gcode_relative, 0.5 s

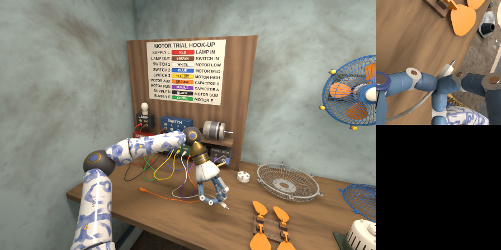R 419 -187 97, -23 -54 -81, -95 -3 30, 2, tips 0 -10 132, 6 3 130, -9 6 132. Base. Camera -62 -250 547, 88 35 -33, 37 -93 2

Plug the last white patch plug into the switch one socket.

G91 G1 X50.7 Y91.5 Z43.7 A-3.2 B1.5 C29.2 S0.0
M100 (thumb) 0.0 1.6 -0.8
M100 (index) -0.8 -0.4 -1.0
M100 (middle) 1.7 -1.3 -1.3
